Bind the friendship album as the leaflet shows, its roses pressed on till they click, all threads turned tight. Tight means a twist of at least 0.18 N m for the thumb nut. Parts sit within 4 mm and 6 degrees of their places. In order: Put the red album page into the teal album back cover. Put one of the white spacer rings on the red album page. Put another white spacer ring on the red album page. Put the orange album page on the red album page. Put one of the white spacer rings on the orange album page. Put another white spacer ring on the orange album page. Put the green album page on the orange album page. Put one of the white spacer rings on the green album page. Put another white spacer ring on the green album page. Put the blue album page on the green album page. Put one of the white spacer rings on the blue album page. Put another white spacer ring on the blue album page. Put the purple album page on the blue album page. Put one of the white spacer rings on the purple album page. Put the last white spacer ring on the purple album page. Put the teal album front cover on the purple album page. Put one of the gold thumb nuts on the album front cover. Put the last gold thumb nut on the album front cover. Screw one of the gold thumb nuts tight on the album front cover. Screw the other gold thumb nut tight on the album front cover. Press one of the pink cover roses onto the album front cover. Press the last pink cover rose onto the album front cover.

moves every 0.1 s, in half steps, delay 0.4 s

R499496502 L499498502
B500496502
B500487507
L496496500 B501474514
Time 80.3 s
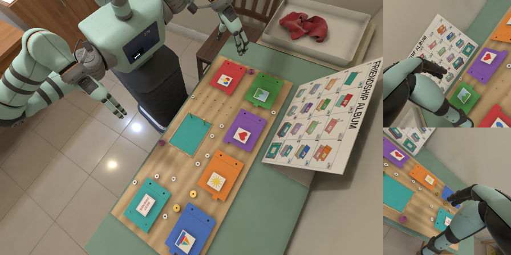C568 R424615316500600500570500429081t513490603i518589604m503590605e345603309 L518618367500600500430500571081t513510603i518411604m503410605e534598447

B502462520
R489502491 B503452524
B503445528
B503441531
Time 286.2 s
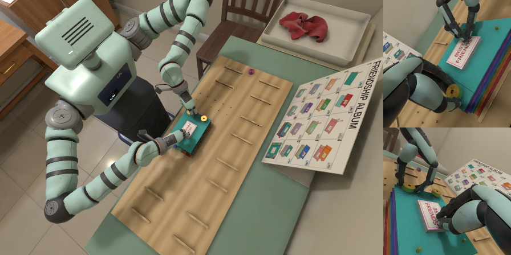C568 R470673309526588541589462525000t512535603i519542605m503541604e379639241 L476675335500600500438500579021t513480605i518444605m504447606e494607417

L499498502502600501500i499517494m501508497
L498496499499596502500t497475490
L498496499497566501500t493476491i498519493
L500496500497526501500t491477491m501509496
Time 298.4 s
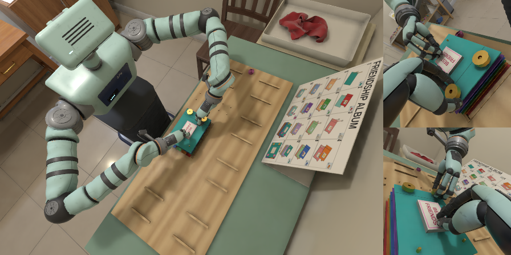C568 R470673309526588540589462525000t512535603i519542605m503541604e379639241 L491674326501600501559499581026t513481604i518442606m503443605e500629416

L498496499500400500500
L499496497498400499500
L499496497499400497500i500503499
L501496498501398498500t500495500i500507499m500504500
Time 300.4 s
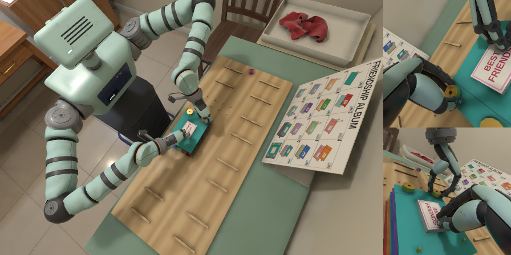C568 R470673309526588541589462525000t512536604i519542605m503541605e379639241 L491674326500600501442499582020t514478604i518445605m503445605e496612415

L502498501499600502500
L500498500499600502500t499487496
L499498502499600502500t499494498i500505498m500502499
L499498502501600503500t500501500i500501500m500499500e498520411
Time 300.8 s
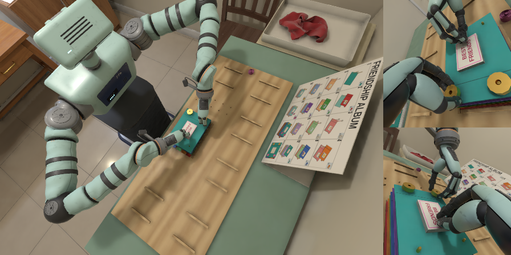C568 R470673309526588541589462525000t512536604i519542605m503541605e379639241 L490674326501600501515499599019t514477604i517445605m504445605e498621421

L498498499502548501500i500499500e497518452
L498496499500464500500t500502500i500498500m500498500
L499496502500414500500t500502500i500498500m500497500
L498498503500402500500t500503500i500497500m500496500
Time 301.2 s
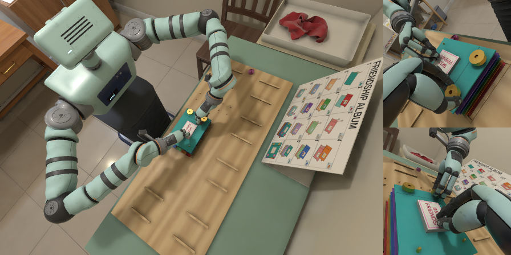C568 R470673309526588540589462525000t512536604i519542605m503541605e379639241 L491674326501600500579500561020t514477604i517445605m504445605e500631410

L497498501500402500500i500496500
L498496499500400500500m500498500
L498496499498400499500m500498500
L496496500497402501500t499501500
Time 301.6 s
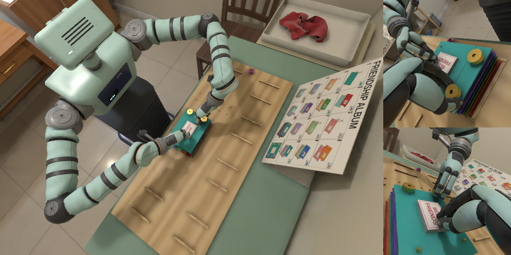C568 R470673309526588540589462525000t512535604i519542605m503541604e379639241 L491674326500600500572499569025t514480604i518443605m504443605e500631412

Rt501503499 L496496500499400502500
L498498499500400500500
L501496498499400497500t499500500
L500496500499400497500
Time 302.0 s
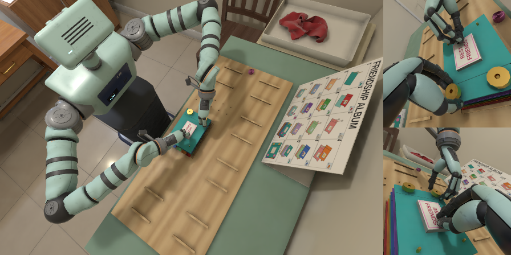C568 R470673309526588541589462525000t512535604i519542605m503541605e379639241 L491674326501600501505499600030t514482604i518439605m504440605e498622421

L500496500501400498500t499495500i500505500m500505500
L500496500501400498500e466448402
L500496500502426497500i500505500
L500496500502466497500t500496500i500505500m500505500
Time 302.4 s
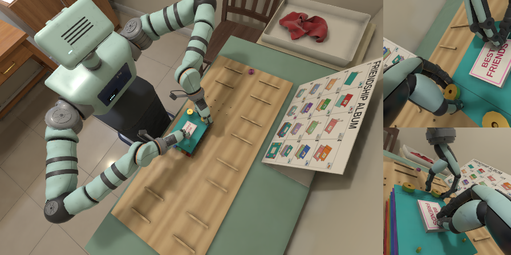C568 R470673309526588540589462525000t512536604i519542605m503541605e379639241 L491674326499600500435499576032t513483604i518439605m504439605e496613414

Lt500501500i500505500m500505500
Lt501500500i500501500m499500500
Lt501493498i500504498m500501499
L498498503500528500500t501485496i500507497m500502498
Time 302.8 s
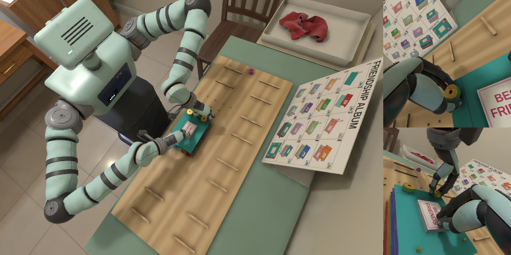C568 R470673309526588541589462525000t512536604i519542605m503541605e379639241 L491674325499600500402499518024t512479604i518443605m504443605e491603397

L496498502500568500500t501482495i500509497m500504498
L498498503500592500500t500487497
L501498503500600500500t500486496i499510497m500505498
L501496503499600502500
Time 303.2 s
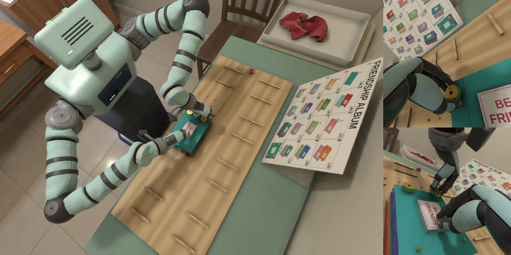C568 R470673309526588541589462525000t512536604i519542605m503541605e379639241 L491674325500600500401500514022t513479604i518445605m503445605e490603395

L501496503499600502500m501506499
L501498503497600501500
L501498503497600501500
L501498503497600501500
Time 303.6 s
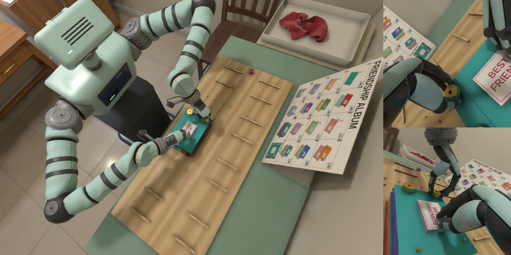C568 R470673309526588540589462525000t512536604i519542605m503541605e379639241 L491674325500600501428499569019t513477604i518446605m503445605e496613411

Rt500502499 L502496501499598502500
L502498501499598502500
L500498500499600502500m500505498
L500496500499602502500t500493498i500505499m500502499
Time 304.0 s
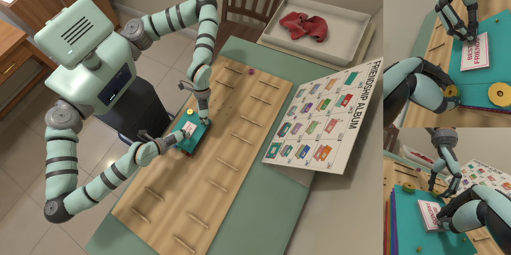C568 R470673309526588540589462525000t512536604i519542605m503541605e379639241 L490674326500600501496499600019t513477604i518446605m504445605e498621421

L499498502500600500500t499500500i500499500m500499500e496514415
L498498499500548500500t500501500
L498496499500466500500t500502500i500498500m500498500
L499496502500416500500t500502500i500498500m500498500
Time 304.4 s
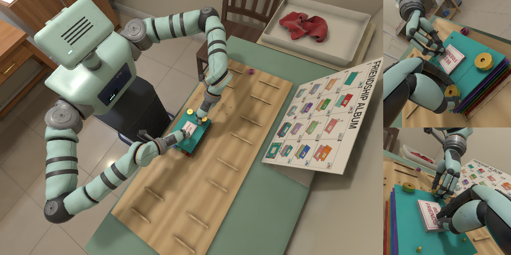C568 R470673309526588540589462525000t512535603i519542605m503541605e379639241 L491674326500600501566499575019t514477604i518446605m504445605e500631414

L499498502500402500500t500503500i500497500m500496500
Rt501503499 L497498501500400500500i500496500
L497496501498400499500m500497500e491448541
L498496499498400499500t499501500m500497500
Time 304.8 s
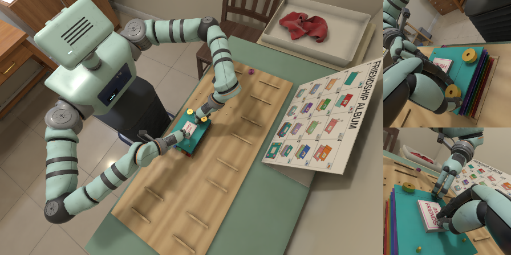C568 R470673309526588541589462525000t512535603i519542605m503541604e379639241 L491674326500600500579499561023t514479604i518443605m504443605e500631412

L498496499497402501500t499501500m500498500
L498496499497402501500t499501500
L498496499500400500500
L498496499501400498500
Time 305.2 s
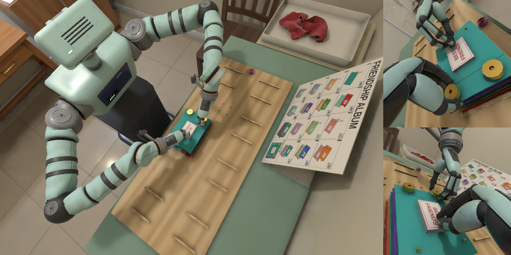C568 R470673309526588540589462525000t512536603i519542605m503541604e379639241 L491674326501600501524499597029t514482604i518440605m504440605e499624420

L500496500499400497500m500501500
L500496500499400497500t500495500i500505500m500505500
L500496500501400498500e463448399
L500494500502426497500m500505500
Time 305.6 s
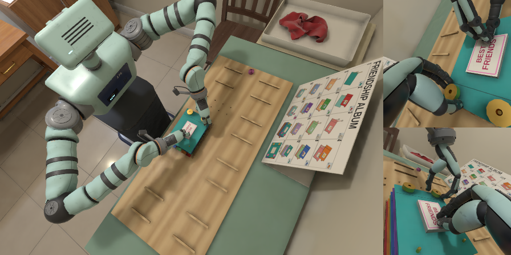C568 R470673309526588540589462525000t512536603i519542605m503541604e379639241 L491674326498600501442499582031t513482604i518439605m504438605e496612414

L500494500502466497500t500496500i500505500m500506500
Lt500496500i500505500
Lt499500500i500501500m500501500
Lt500493498i499503498m500502498
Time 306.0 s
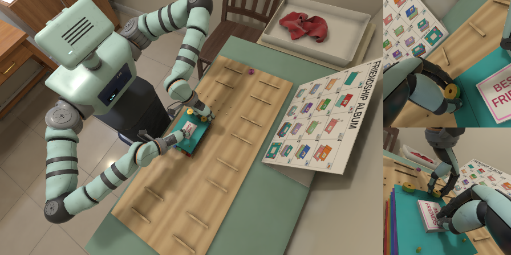C568 R470673309526588540589462525000t512536603i519542605m503541604e379639241 L491674326498600499404499528025t513480604i518442605m504442605e492604400

L499498502500528500500t501487496i499507497m500504497
L499498502500568500500t502483495i499509497m500505498
L498498503500592500500t501485495m500505498
L500498504500598500500i500509498
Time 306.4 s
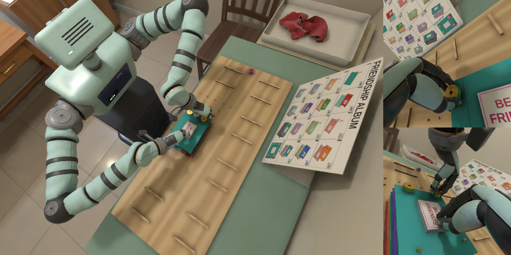C568 R470673309526588541589462525000t512536603i519542605m503541604e379639241 L491674325500600500401500514021t513478605i518445606m504445606e489601395

L500498504500600500500t500486496m501506498
L501498503497600501500t499486496
L501498503497600501500i499510497
L501496503499600502500
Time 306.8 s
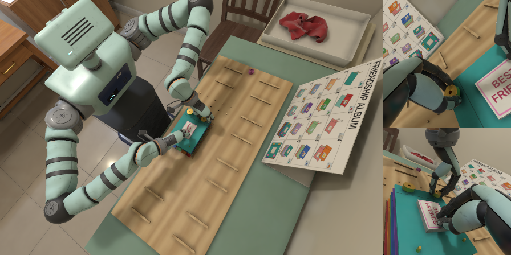C568 R470673309526588541589462525000t512536603i519542605m503541605e379639241 L491674325500600501416499554018t514476604i517445605m503445605e494608406

L501498503499600502500
L502498501497600501500
L502498501499600502500
L499498502499600502500t498486496i500509497m500505498
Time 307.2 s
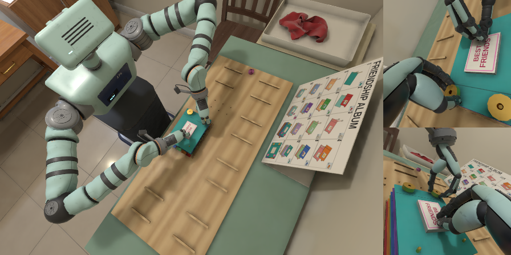C568 R470673309526588540589462525000t512536603i519542605m503541605e379639241 L491674326500600501477499597018t514476604i518445605m504445605e497618420

L499498502499600502500t499494498i500504499m500503499e501528425
L500498500500600500500t501500500i500499500m501500500
L498496499500548500500t501501500m500499500
L498496499500466500500t500502500i500498500m500498500
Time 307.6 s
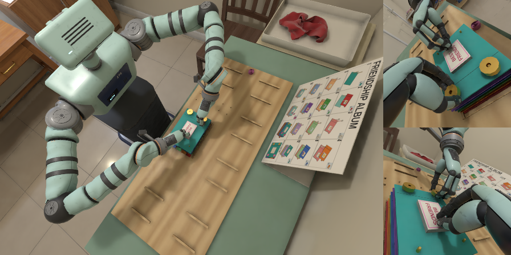C568 R470673309526588540589462525000t512536603i519542605m503541605e379639241 L491674326500600501551499586018t514476604i517445605m504445605e500628417

L499498502500416500500t499502500i500498500m500497500
L498498503500402500500t500503500i500497500m500496500e499472566
L499496502500400500500t499504500i500495500m500496500
L498496499498400499500i500496500
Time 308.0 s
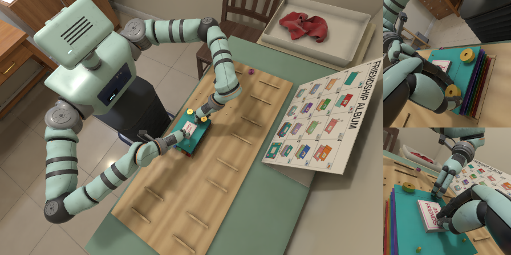C568 R470673309526588541589462525000t512536603i519542605m503541604e379639241 L491674326500600500590500543021t515478604i518444605m504444605e499632405

L498496499498400499500i500498500
L497496501498402499500t499501500
L497496501498402499500
L498496499498400499500
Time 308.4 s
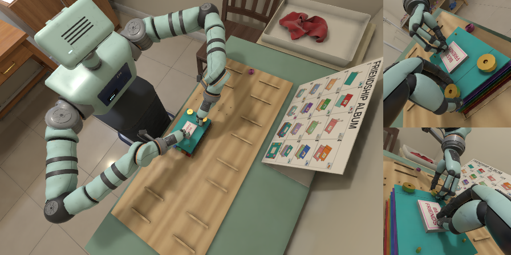C568 R470673309526588540589462525000t512536603i519542605m503541604e379639241 L491674326500600501542499591028t514481604i518441605m504440605e499626418

L501496498498400499500
L501496498501400498500m500501500
L500498500501400498500t500495500i500505500m500505500e472450404
L500496500501400498500
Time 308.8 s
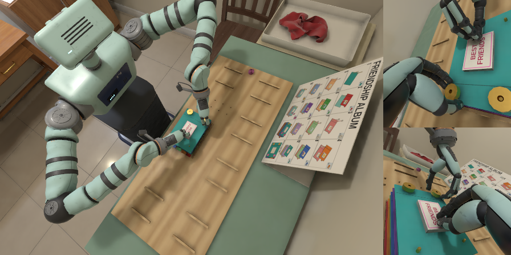C568 R470673309526588540589462525000t512536603i519542605m503541604e379639241 L491674326500600501468499595032t513483604i518438605m504439605e497615419

L500494500502426497500m500505500
L499496502502466497500t500496500i500505500m500505500
Lt500496500i500505500m500505500
Lt499500500i500501500m500501500
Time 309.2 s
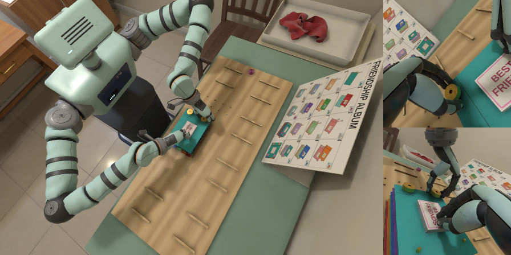C568 R470673309526588540589462525000t512536603i519542605m503541604e379639241 L491674326498600500411499546030t513482604i518439605m504440605e493606404

L499498502t500494499i500503499m500502499
Lt501487497i499507498m500504498
L499498502500528500500t501484495i499510497m500506497
L497498501500568500500
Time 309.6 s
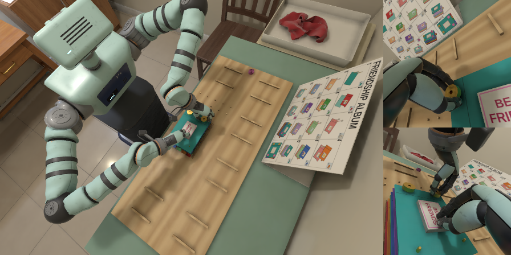C568 R470673309526588541589462525000t512536603i519542605m503541605e379639241 L491674325500600500401500514021t513478605i518444606m504444606e488600395

L498498503500592500500t501484495i500511497m500507498
L500498504499598502500
L498498503499600502500
L499498502497600501500t500485496
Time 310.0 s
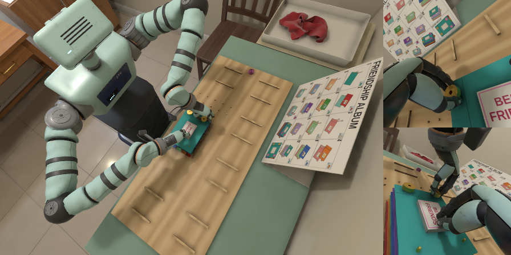C568 R470673309526588541589462525000t512536603i519542605m503541605e379639241 L491674325500600500403500523019t513477604i517445605m504445605e490602397

L499498502497600501500
L501498503499600502500
L501498503499600502500
L501498503497600501500
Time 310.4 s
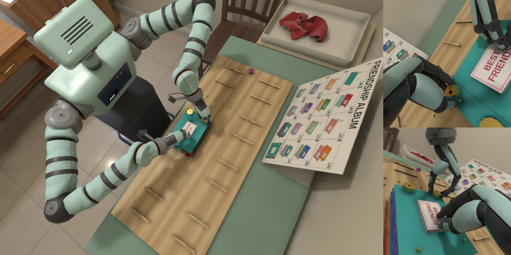C568 R470673309526588540589462525000t512536603i519542605m503541604e379639241 L491674325500600501442499582018t514476604i518446605m503445606e496612415

L499498502499598502500
L500498500499600502500t498486496i499510497
L500498500499600502500t499493498i499505499m500503499e504532424
L499498502499598502500t500500499i500499500m500499500
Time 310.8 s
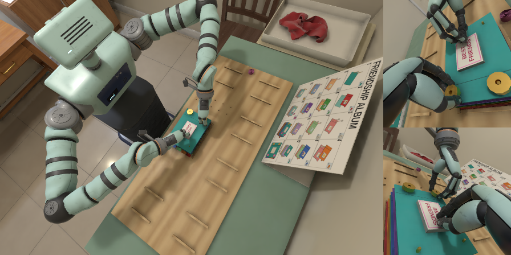C568 R470673309526588540589462525000t512536603i519542605m503541605e379639241 L491674326500600501515499599018t514476604i518446605m503445606e498621421

L500498500500548500500t500501500
L498498499502466501500t500501500i500498500m500498500
L497496501503416499500t499502500i500498500m500498500e500482560
L499496502501402498500t500503500i500497500m500496500
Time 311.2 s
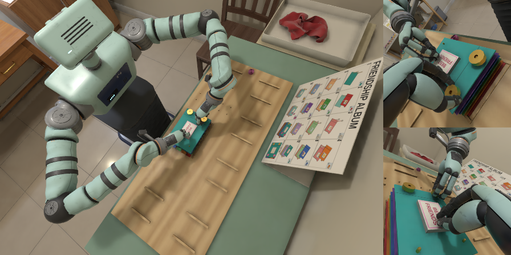C568 R470673309526588540589462525000t512536603i519542605m503541604e379639241 L491674326500600500579500561018t514476605i518446605m503445606e500630410

L497496501498400499500t499506500i500494500m500494500
L497498501497400501500t499504500m500496500
L498496499497400501500i500497500e486438520
L498496499498402499500t499500500
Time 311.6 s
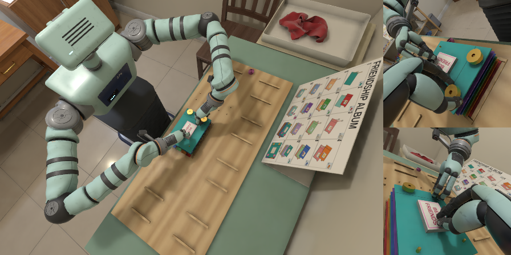C568 R470673309526588540589462525000t512536603i519542605m503541604e379639241 L491674326500600501573499569023t514479605i518443606m503443606e500630412

L498496499500402500500
L498496499498400499500
L500496500499398497500i499501500
L500496500499400497500t500499500i499502500m500502500
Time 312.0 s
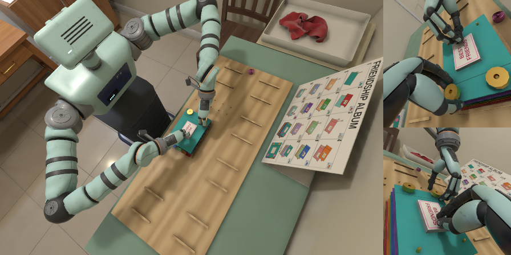C568 R470673309526588540589462525000t512536603i519542605m503541604e379639241 L491674326500600501505499600033t514483604i518438606m503438606e497618421

L501496498501400498500t500495500i500506500m500506500
L501496498501400498500i500506500
L500494500502426497500t500495500i500507500m500506500
L499494502502468497500t500496500i500507499m500506499
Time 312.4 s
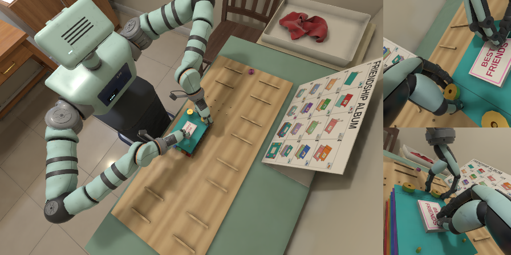C568 R470673309526588540589462525000t512536603i519542605m503541604e379639241 L491674326499600500434499575032t513483605i518438606m503438606e495609413

L499496502501492498500t499500500i500502499
Lt500495498i500505498m501503498
Lt501488497i499508498m501504498
L496498502500528500500t501483495i499511497m501506498
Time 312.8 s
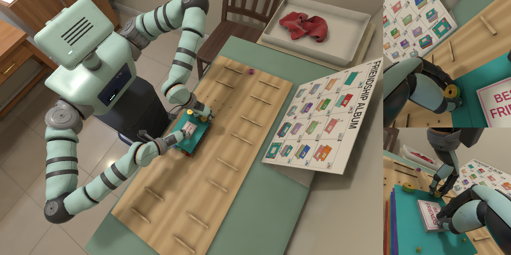C568 R470673309526588541589462525000t512536603i519542605m503541605e379639241 L491674325499600500402499517023t513479605i518444606m503444606e489600396

L496496502500568500500m500506498e532536562
L498496503500592500500i499512496m500507497
L500498504499598502500
L500498504499600502500e521546581
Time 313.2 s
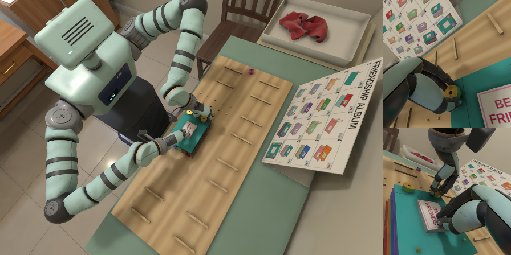C568 R470673309526588541589462525000t512536603i519542605m503541604e379639241 L491674325500600500401500514020t513478604i518446605m503445606e488600394

L498496503498600499500
L498496503497600501500
L501496503499600502500
L502496501499600502500
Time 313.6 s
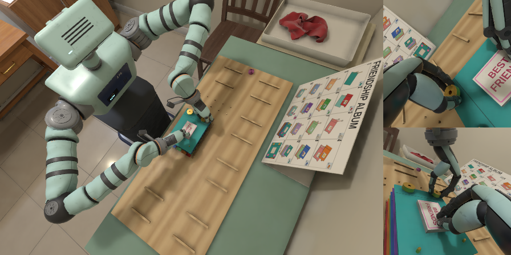C568 R470673309526588541589462525000t512536603i519542605m503541604e379639241 L491674325500600501428499569018t514476604i517446605m503445605e495609410

L502496501499600502500
L502496501497600501500
L501496503499600502500t498486496i500511497m501506498
L499496502499600502500t499493498i500505498m500503499
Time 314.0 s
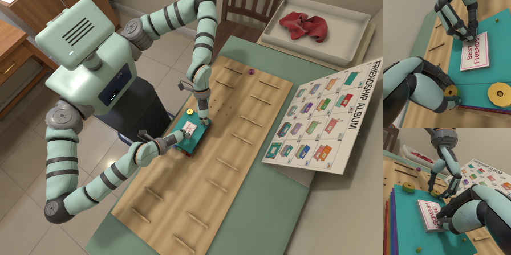C568 R470673309526588540589462525000t512536603i519542605m503541605e379639241 L490674326500600501496499600018t514476604i517446605m503445605e497616421

L500496500499600502500t500501500i499500500m499500500
L500496500500548500500i500499500m500499500e497524452
L498496499500464500500t500502500i500498500m500498500
L499498502500416500500t499502500i500498500m500497500
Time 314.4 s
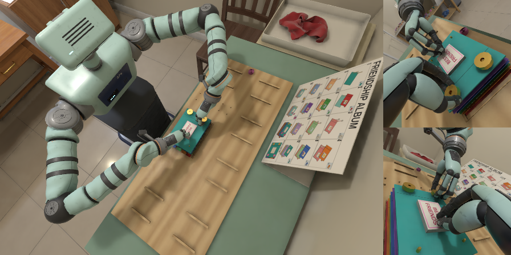C568 R470673309526588540589462525000t512536603i519542605m503541605e379639241 L491674326501600501566499575018t515476604i517446605m503446605e500628414

L499498502500402500500t500503500i500497500m500496500
L499498502500400500500t499504500i500494500m500495500
L497496501498400499500i500495500m501496500
L498496499498400499500t498502500i500497500
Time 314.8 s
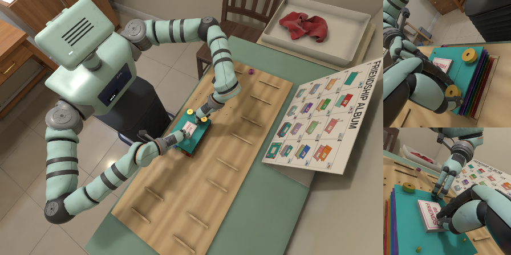C568 R470673309526588541589462525000t512536603i519542605m503541605e379639241 L491674326500600500584500554022t515479604i517444606m503444605e500632408

L498496499497402501500e489448499
L497496501497402501500
L497496501500400500500
L501496498501400498500
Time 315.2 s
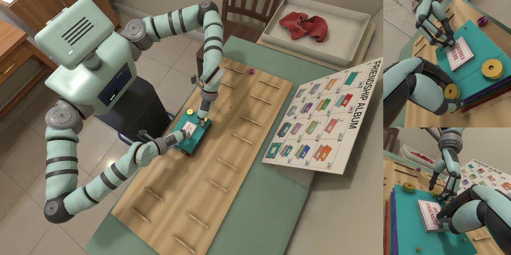C568 R470673309526588540589462525000t512536603i519542605m503541604e379639241 L491674326501600501524499597031t514482604i517439606m503439605e499625420

L501496498499400497500t500499500i500502500m500501500
Re503504499 L500496500499400497500t500495500i500506500m500505500e475450410
L500496500502400497500
L500496500502426497500t500495500i500506500m500505500
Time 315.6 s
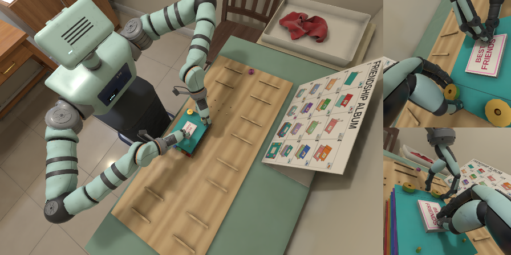C568 R470673309526588540589462525000t512536603i519542605m503541604e379639241 L490674326499600501450499587032t513483604i517438606m504438605e497615417

L500494500502468497500t500496500i500506500m500506500
L501496503501492498500t500496500i500501499m500501499
Lt499500500i500503499m500501499
Lt500493498i500506498m500503498
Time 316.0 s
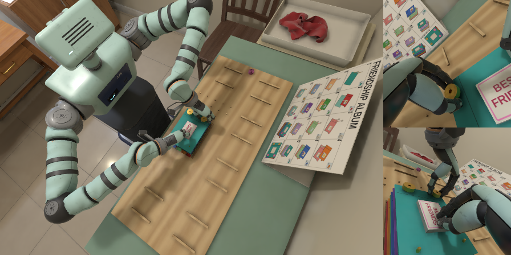C568 R470673309526588540589462525000t512536603i519542605m503541604e379639241 L491674325499600500404499528025t513480604i517442606m504442606e492604399

L499496502500526500500t501487496i500511497m500505498
L499498502502568501500t501484495i499512496m500506498
L500498504500592500500i499511497
L500498504500598500500m500506498
